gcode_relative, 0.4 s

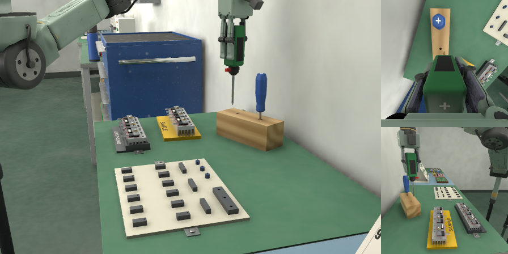R 777 102 1007, -2 -1 -100, -89 -46 2, 42. Base. Camera 426 -915 1130, 21 93 -30, 98 -22 -1

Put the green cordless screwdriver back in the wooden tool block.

G91 G1 X10.1 Y0.8 Z-12.1 A0.0 B0.0 C0.0 S33.5
